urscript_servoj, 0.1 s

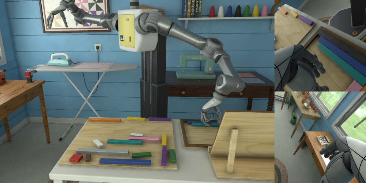R joints 51 85 -12 118 -97 94 -137, 495 -329 548, 0 0 -100, 100 0 0, 104, tips 9 -10 133, 25 112 135, 7 113 135, -11 113 131. L joints -50 48 33 68 -87 74 60, 15 713 61, -19 25 -95, -57 76 31, 29, tips 15 -28 134, 26 -73 136, 6 -73 135, -11 -44 71. Torso joints 868. Base. Camera 947 1423 604, -51 -80 -31, -84 54 -2
servoj([0.8904, 1.4875, -0.2129, 2.0576, -1.6930, 1.6401, -2.3933]) # right
rq_move(0) # right
set_thumb([0.009, -0.010, 0.133]) # right
set_index([0.025, 0.112, 0.135]) # right
set_middle([0.007, 0.113, 0.135]) # right
set_ring([-0.011, 0.113, 0.131]) # right
servoj([-0.8768, 0.8369, 0.5837, 1.1951, -1.5232, 1.2857, 1.0525]) # left
rq_move(184) # left
set_thumb([0.015, -0.028, 0.134]) # left
set_index([0.026, -0.073, 0.136]) # left
set_middle([0.006, -0.073, 0.135]) # left
set_ring([-0.011, -0.044, 0.071]) # left
set_torso([0.868])
set_base([0.000, 0.000, 0.0000])

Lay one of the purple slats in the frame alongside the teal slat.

servoj([0.8918, 1.4875, -0.2126, 2.0565, -1.6918, 1.6411, -2.3937]) # right
servoj([-0.8866, 0.8306, 0.5517, 1.2949, -1.5290, 1.3241, 0.9878]) # left
rq_move(186) # left
set_thumb([0.014, -0.028, 0.134]) # left
set_middle([0.007, -0.073, 0.135]) # left
set_base([0.000, 0.000, -0.0001])
